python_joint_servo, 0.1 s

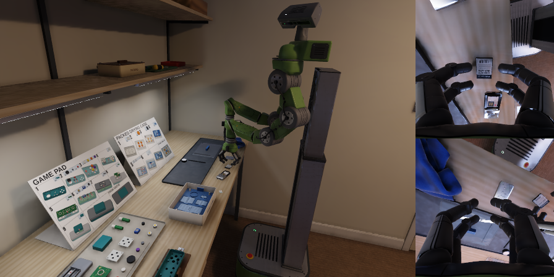R joints -1 -26 48 88 124 143 11, 403 -192 114, 0 0 -100, -40 91 0, 21, tips 18 -18 147, 18 18 147, -18 18 147, -18 -18 147. L joints -37 -29 59 61 35 -110 59, 350 -5 25, 0 1 -100, -97 23 0, 41, tips 18 29 130, 18 -28 130, -18 -28 131, -18 28 131. Torso joints 802. Base. Camera 82 1399 730, 27 -90 -35, -95 -30 3
right.servo_j([-0.021, -0.452, 0.838, 1.537, 2.163, 2.489, 0.199])
right.gripper.move(0.021)
right.move_thumb(0.018, -0.018, 0.147)
right.move_index(0.018, 0.018, 0.147)
right.move_middle(-0.018, 0.018, 0.147)
right.move_ring(-0.018, -0.018, 0.147)
left.servo_j([-0.648, -0.508, 1.022, 1.058, 0.614, -1.915, 1.036])
left.gripper.move(0.041)
left.move_thumb(0.018, 0.029, 0.130)
left.move_index(0.018, -0.028, 0.130)
left.move_middle(-0.018, -0.028, 0.131)
left.move_ring(-0.018, 0.028, 0.131)
torso.move(0.802)
base.move(0.000, 0.000, 0.000)

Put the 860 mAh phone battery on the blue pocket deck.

right.move_index(0.018, 0.019, 0.147)
right.move_middle(-0.018, 0.019, 0.147)
right.move_ring(-0.018, -0.018, 0.146)
left.servo_j([-0.647, -0.502, 1.011, 1.053, 0.607, -1.903, 1.029])
